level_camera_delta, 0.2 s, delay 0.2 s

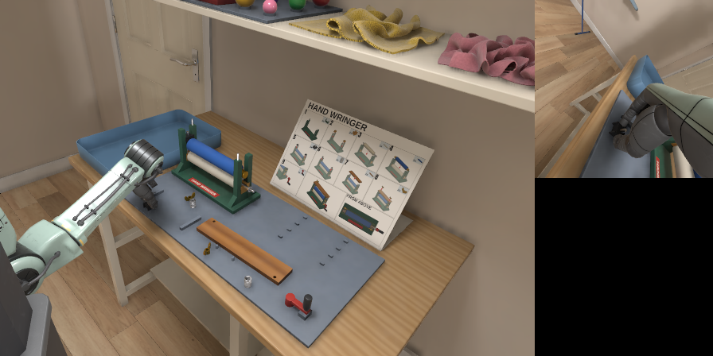R -302 682 856, 23 95 23, -71 0 71, 8, tips 19 36 148, 21 74 150, 8 52 83, -14 49 74. Base. Camera 713, 3 56 83, 100 -6 0

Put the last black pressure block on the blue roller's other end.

R500494500500500500492t501512497i501488496m500500494r500502495 B500500500
